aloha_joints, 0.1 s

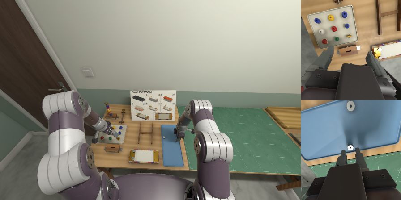R joints 2 52 27 83 0 19 -91, 463 -205 57, -1 0 -100, 100 -3 -1, 27. L joints 23 17 39 102 42 16 -86, 416 296 190, 23 -10 -97, -38 -92 1, 94. Torso joints 810. Base. Camera 26 3 890, 72 2 -69, 3 -100 0
[0.402, 0.295, 0.679, 1.788, 0.738, 0.275, -1.499, 1.00, 0.042, 0.904, 0.470, 1.453, -0.001, 0.325, -1.583, 0.29, 0.810, 0.000, 0.000, 0.000]

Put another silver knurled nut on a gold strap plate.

[0.402, 0.296, 0.678, 1.788, 0.738, 0.275, -1.498, 1.00, 0.042, 0.932, 0.479, 1.438, 0.000, 0.296, -1.574, 0.29, 0.810, 0.000, 0.000, 0.000]
